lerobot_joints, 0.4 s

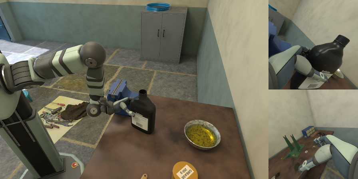R joints 142 46 77 128 48 14 43, 476 -34 384, 29 85 -45, 94 -33 -1, 81, tips 13 -10 103, 18 89 104, 3 90 105, -11 90 102. L joints 134 54 -52 130 -46 104 55, 236 620 115, 74 67 -8, 67 -74 -1, 81, tips 12 10 103, 17 -90 104, 4 -89 105, -10 -89 102. Torso joints 748. Camera 756 417 644, -75 27 -60, 35 93 -2
{"right_j1.pos": 142.4, "right_j2.pos": 46.5, "right_j3.pos": 76.8, "right_j4.pos": 127.8, "right_j5.pos": 48.1, "right_j6.pos": 13.7, "right_j7.pos": 42.8, "right_grip.pos": 100, "right_thumb_x.pos": 12.5, "right_thumb_y.pos": -10.3, "right_thumb_z.pos": 103.3, "right_index_x.pos": 17.8, "right_index_y.pos": 89.0, "right_index_z.pos": 104.3, "right_middle_x.pos": 3.3, "right_middle_y.pos": 89.6, "right_middle_z.pos": 105.3, "right_ring_x.pos": -10.6, "right_ring_y.pos": 89.9, "right_ring_z.pos": 102.2, "left_j1.pos": 133.7, "left_j2.pos": 54.5, "left_j3.pos": -51.9, "left_j4.pos": 129.7, "left_j5.pos": -45.8, "left_j6.pos": 103.6, "left_j7.pos": 55.4, "left_grip.pos": 100, "left_thumb_x.pos": 12.2, "left_thumb_y.pos": 10.2, "left_thumb_z.pos": 103.0, "left_index_x.pos": 17.5, "left_index_y.pos": -89.5, "left_index_z.pos": 103.8, "left_middle_x.pos": 3.6, "left_middle_y.pos": -89.4, "left_middle_z.pos": 104.8, "left_ring_x.pos": -10.2, "left_ring_y.pos": -88.9, "left_ring_z.pos": 101.8, "t1.pos": 747.8}

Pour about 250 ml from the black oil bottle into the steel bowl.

{"right_j1.pos": 142.5, "right_j2.pos": 46.5, "right_j3.pos": 76.8, "right_j4.pos": 127.8, "right_j5.pos": 48.1, "right_j6.pos": 13.7, "right_j7.pos": 42.9, "right_grip.pos": 100, "right_thumb_x.pos": 12.5, "right_thumb_y.pos": -10.3, "right_thumb_z.pos": 103.3, "right_index_x.pos": 17.8, "right_index_y.pos": 89.0, "right_index_z.pos": 104.3, "right_middle_x.pos": 3.3, "right_middle_y.pos": 89.6, "right_middle_z.pos": 105.3, "right_ring_x.pos": -10.6, "right_ring_y.pos": 89.9, "right_ring_z.pos": 102.2, "left_j1.pos": 142.6, "left_j2.pos": 40.3, "left_j3.pos": -68.1, "left_j4.pos": 140.5, "left_j5.pos": -51.9, "left_j6.pos": 95.9, "left_j7.pos": 57.1, "left_grip.pos": 100, "left_thumb_x.pos": 12.1, "left_thumb_y.pos": 10.9, "left_thumb_z.pos": 103.1, "left_index_x.pos": 17.5, "left_index_y.pos": -89.3, "left_index_z.pos": 103.9, "left_middle_x.pos": 3.7, "left_middle_y.pos": -89.5, "left_middle_z.pos": 104.7, "left_ring_x.pos": -10.2, "left_ring_y.pos": -90.2, "left_ring_z.pos": 102.1, "t1.pos": 747.8}
